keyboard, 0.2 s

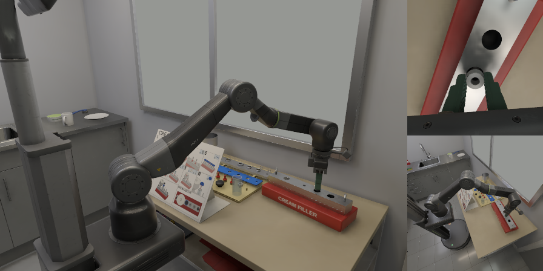R 437 545 989, 0 100 0, -37 0 -93, 23. Base. Camera 665, -1 32 95, 100 2 0

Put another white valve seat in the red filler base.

> a1 f3 w1 x23
